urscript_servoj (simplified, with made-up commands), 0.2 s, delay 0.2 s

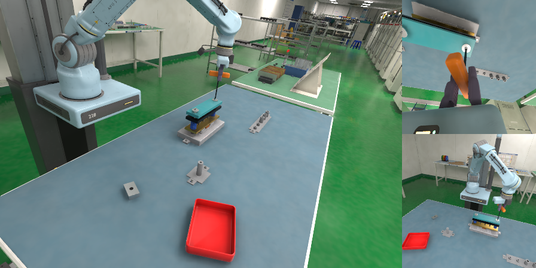R joints -16 40 33 88 -44 69 7, 514 329 227, 1 -1 -100, -48 88 -1, 17. Torso joints 575. Base. Camera 900 -495 486, -40 76 -52, 84 53 13
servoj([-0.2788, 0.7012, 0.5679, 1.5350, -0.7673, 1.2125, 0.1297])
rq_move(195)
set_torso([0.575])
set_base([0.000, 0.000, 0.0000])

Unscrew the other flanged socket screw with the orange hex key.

servoj([-0.1715, 0.7347, 0.7436, 1.5761, -0.9197, 1.2385, -0.6817])
rq_move(253)
set_base([0.000, 0.000, -0.0001])
